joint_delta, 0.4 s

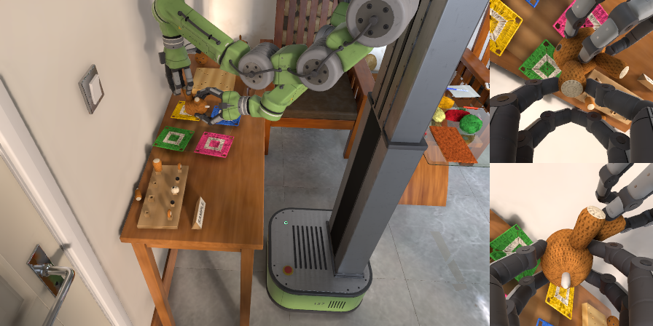R joints -48 -44 71 49 77 74 -71, 503 -61 976, 93 -28 -23, 4 -53 84, 38, tips 20 -31 145, 18 23 145, -18 21 145, -18 -31 146. L joints -29 34 25 54 110 156 83, 561 -51 1034, -3 6 -100, -54 84 7, 21, tips 18 19 144, 18 -18 145, -18 -4 141, -18 4 141. Torso joints 810. Base. Camera 320 893 1643, 2 -72 -70, -100 -5 2

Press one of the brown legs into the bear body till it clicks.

R500500498501491494502485t498547475i500446457m500448457r500562457 L497498521485479518484485t501457470i500556451m500541461r500458459 B500500500
